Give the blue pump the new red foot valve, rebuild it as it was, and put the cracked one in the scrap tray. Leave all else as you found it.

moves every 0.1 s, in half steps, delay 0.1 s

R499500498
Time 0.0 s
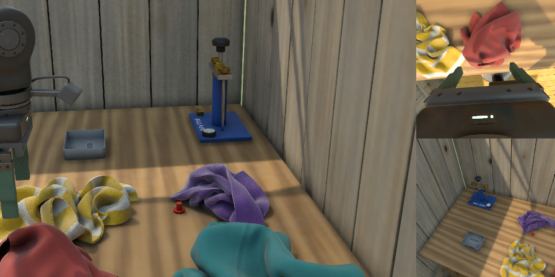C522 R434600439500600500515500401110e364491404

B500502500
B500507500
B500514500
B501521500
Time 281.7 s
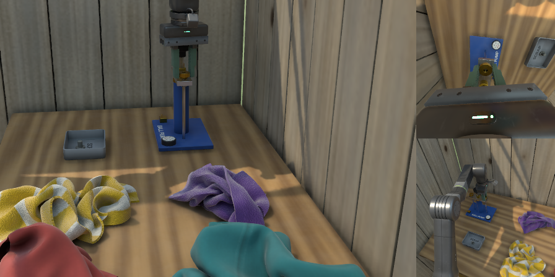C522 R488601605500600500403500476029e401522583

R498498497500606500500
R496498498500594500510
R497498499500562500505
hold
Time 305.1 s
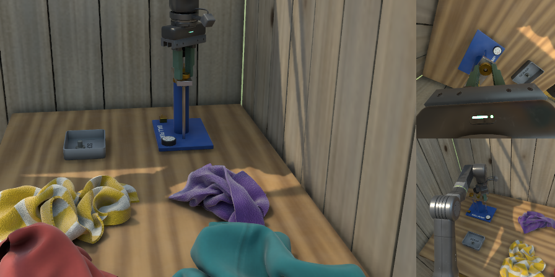C522 R488601605500600500432500427036e401522583

hold
R499492498
R498480497
R498456497
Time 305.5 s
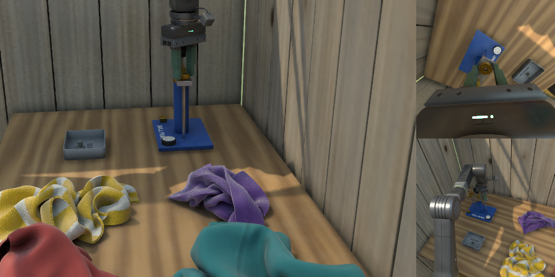C522 R488600605500600500430500428035e401522583

R499430498
R499422498499502498500
R496428498
R489448491491504494500
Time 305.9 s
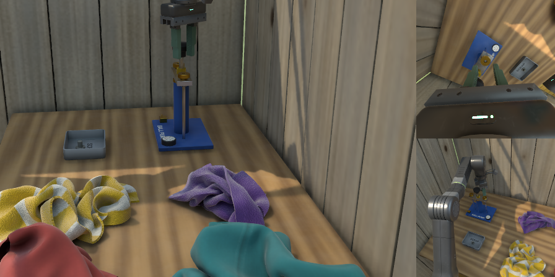C522 R488586605500600500430500429035e399520582

R482476481479510488503
R473496475469514480500
R465506471460512474508
R461512471455506470500
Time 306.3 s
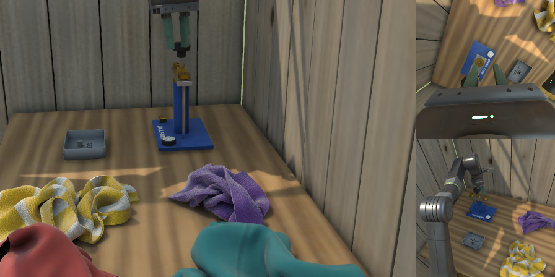C522 R484582601511598482424496435035e392515583

R462518477454500469507
R467522487457490469500
R471526496458482468506
R475530505461474468500
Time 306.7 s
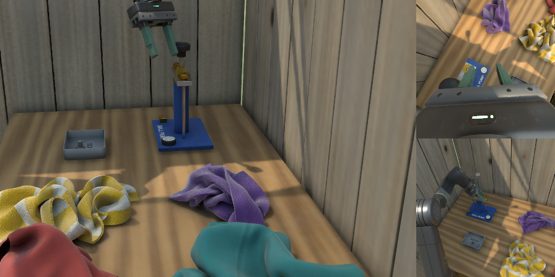C522 R477586597534581452425493434056e381509586

R479536515464466469500
R485540527471456469500
R488548540477446470500
R492556549487440475500
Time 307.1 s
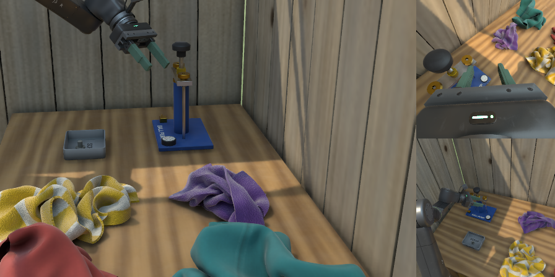C522 R473595602565557449444491418055e376507589

R498564557500440483500
R503564554509446492500
R509560548512456499500
R514548534511470502500
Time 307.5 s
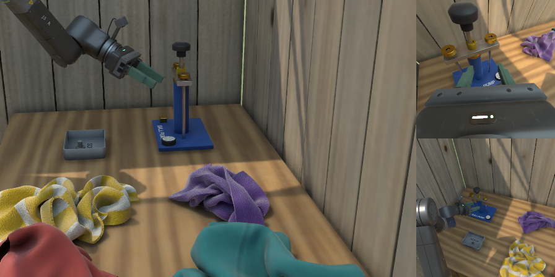C522 R473610615586549485485496401055e381510588

R515532521508482502500
R511514509504490502500
R504502502
hold
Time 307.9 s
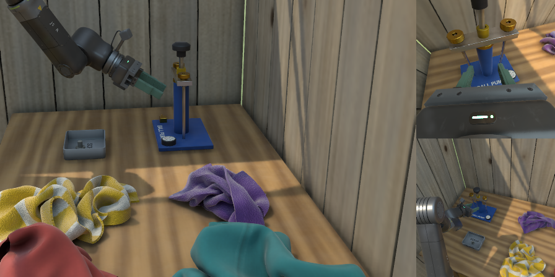C522 R475615619586550494494499400055e385512587

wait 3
R499498496
hold
hold
R501498497
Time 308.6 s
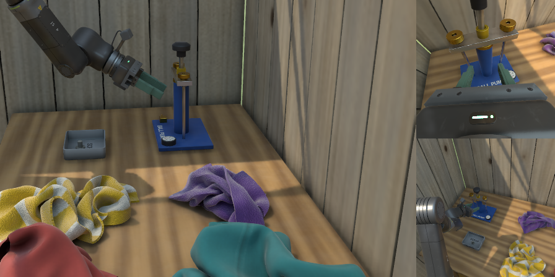C522 R475615618586550494494499400055e385512587

R508502497502500499500
R518510498
R535520498
R551528496
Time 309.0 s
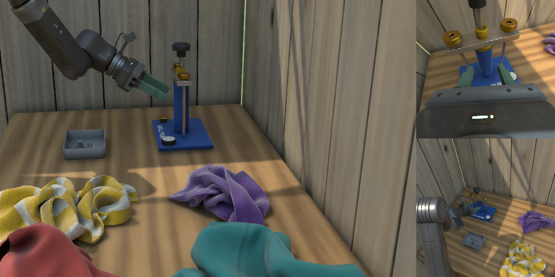C522 R478617618586550495494500400055e387513587

R554530494
R545526495
R531516496
R518508498
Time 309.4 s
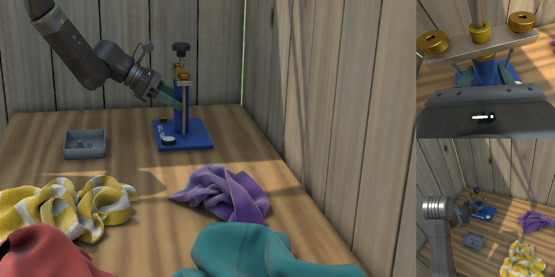C522 R489624617586550495494500400055e396520587

R506502498
hold
hold
R499498498500500500460
R499498498500502500460
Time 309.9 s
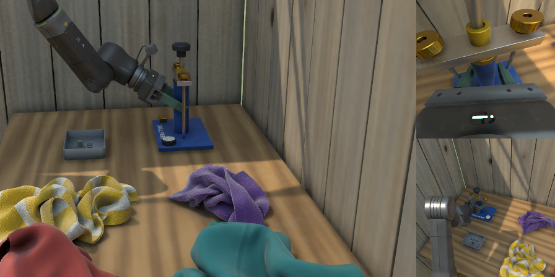C522 R491624617586550495494500400055e398521587

R499498498500502500460
R499498498500500500460
R499498498502500499490
R499498498502500499490
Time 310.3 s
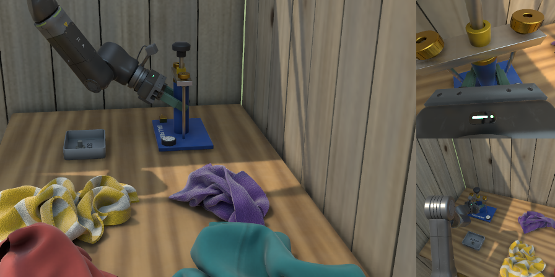C522 R491624617586550494493500400040e398521588

R499498498500500500490
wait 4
R499496498
R499494498
R499490498
R499486498
R499482498
R500478500
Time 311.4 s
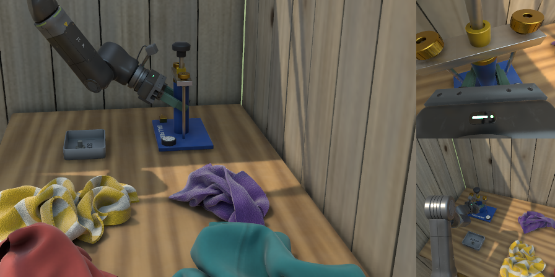C522 R491624617586550494493500400040e398521587

R508478504
R517476510
R529476517
R536478521
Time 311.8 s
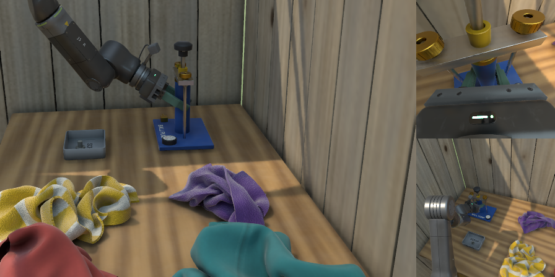C522 R492624618585552494493500400040e398521588

R538478523
R536476524
R536476524
R538476523
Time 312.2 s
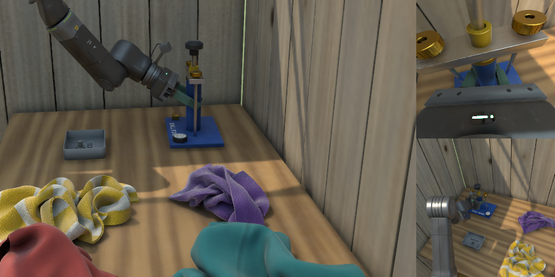C522 R500624622586551494493500400040e401526591

R538476523
R536476524
R534476525
R533476523
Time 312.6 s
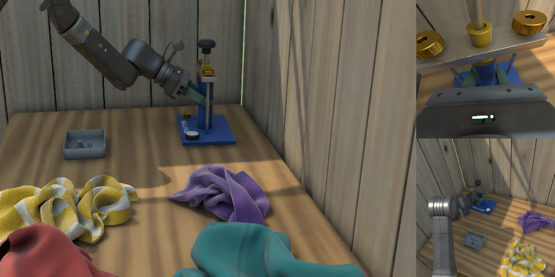C522 R508624627586551494493500400040e404530594

R535476522
R532478519
R523480516
R511484509
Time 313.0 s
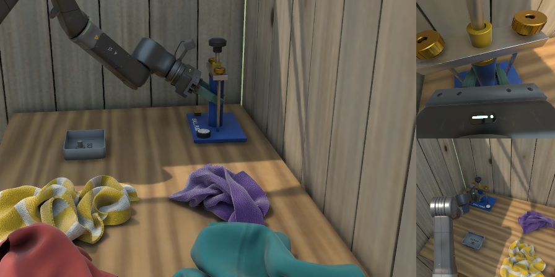C522 R515624631586551494493500400040e406535597

R505490504501498497500
R504494502
R504498502
R504500502501498497516
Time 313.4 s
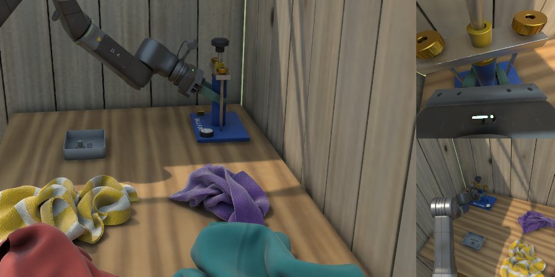C522 R516624632586551494493500400040e407537598

hold
hold
hold
hold
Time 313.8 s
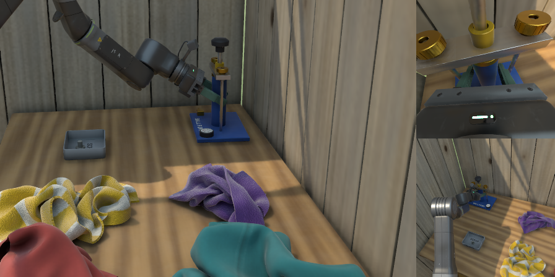C522 R517625633586550494493500400056e408538598

hold
hold
R486492500
R471482500
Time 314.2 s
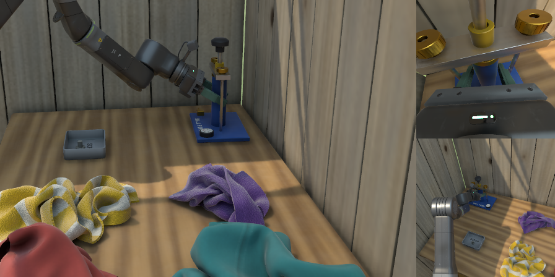C522 R517625633587550495494500400056e408538597

R450468501
R437460500500500500540
R439452493500500500540
R450444481500500500540
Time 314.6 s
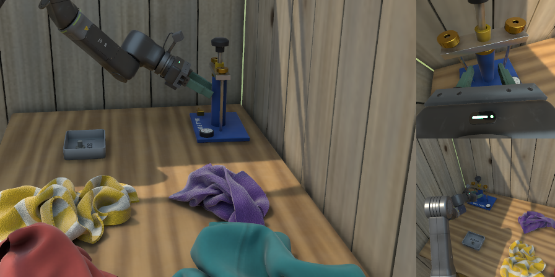C522 R505618633587550495494500400059e401530597

R453424467500502500530
R449406458
R450406456
R457420459
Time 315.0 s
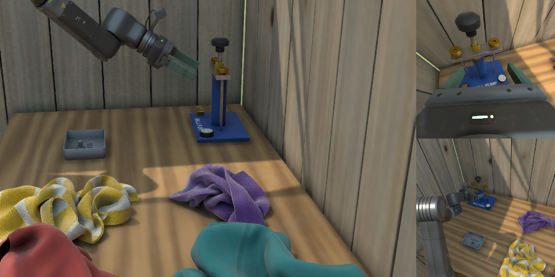C522 R495601626587549494493500400100e389516590

R471444472
R481464484
R490482492
hold
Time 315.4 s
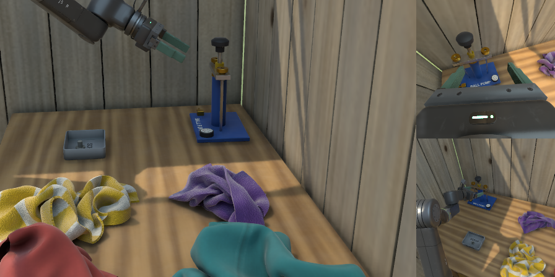C522 R489590621587550494493500400100e379507584

hold
hold
hold
hold
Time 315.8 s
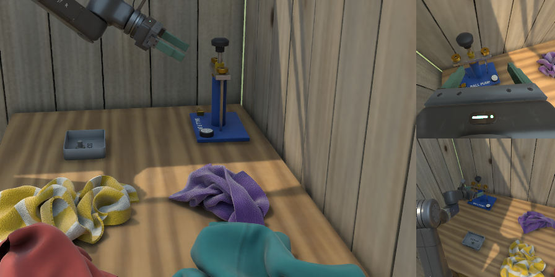C522 R489590621587550494493500400100e379506583

hold
hold
hold
hold
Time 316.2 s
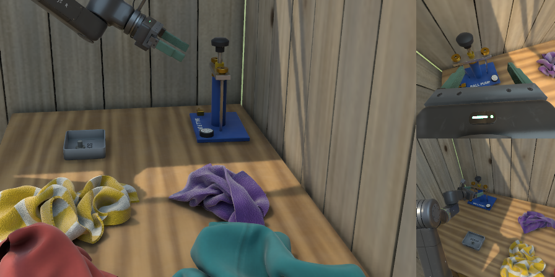C522 R489590621587550494493500400100e379506583

done
